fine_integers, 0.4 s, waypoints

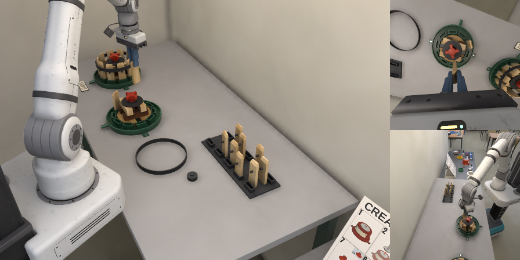R 564 252 231, 0 0 -100, 3 100 0, 9. Base. Camera -313 -759 896, 62 51 -60, 62 -78 -2
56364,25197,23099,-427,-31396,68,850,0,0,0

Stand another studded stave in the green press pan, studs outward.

55476,31311,16343,-5308,-30912,18,48,23,0,0
